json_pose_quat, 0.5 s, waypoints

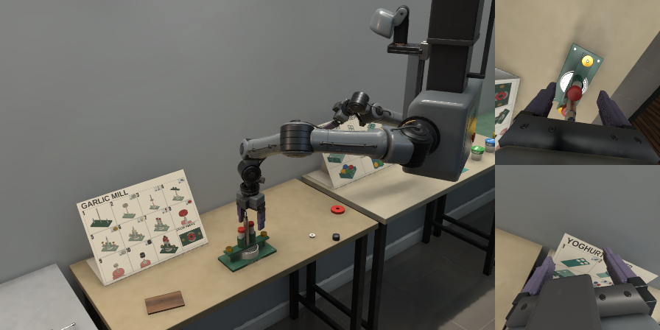R 514 -337 1140, 71 -40 -58, -3 -84 54, 94. L 553 321 958, 0 -1 -100, -99 15 -1, 78. Base. Camera -252 1641 1919, 47 -77 -43, -86 -51 -4
{"right": {"position": [0.514, -0.337, 1.140], "rotation": [0.266, 0.885, 0.093, 0.371], "gripper": 0.094}, "left": {"position": [0.553, 0.321, 0.958], "rotation": [0.002, 0.651, -0.759, 0.006], "gripper": 0.078}, "base": [0.000, 0.000, 0.000]}

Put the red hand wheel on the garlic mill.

{"left": {"position": [0.541, 0.291, 0.976], "rotation": [0.002, 0.635, -0.772, 0.007]}}
